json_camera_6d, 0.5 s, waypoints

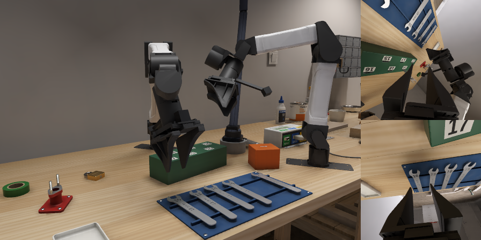R -13 112 683, 27 94 -20, 80 -11 60, 44. L 137 -33 830, -45 75 -48, -23 -61 -76, 36. Camera 310, -1 -98 -17
{"right": {"position": [-0.013, 0.112, 0.683], "rotation": [-0.540, 0.319, 0.779, 0.796, -0.107, 0.596], "gripper": 0.044}, "left": {"position": [0.137, -0.033, 0.830], "rotation": [0.864, 0.233, -0.446, -0.226, -0.613, -0.757], "gripper": 0.036}}

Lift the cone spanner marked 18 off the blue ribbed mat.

{"right": {"position": [0.103, 0.139, 0.687], "rotation": [-0.548, 0.188, 0.815, 0.817, -0.089, 0.570], "gripper": 0.044}, "left": {"position": [0.141, -0.025, 0.827], "rotation": [0.606, -0.132, -0.784, -0.588, -0.739, -0.330], "gripper": 0.036}}
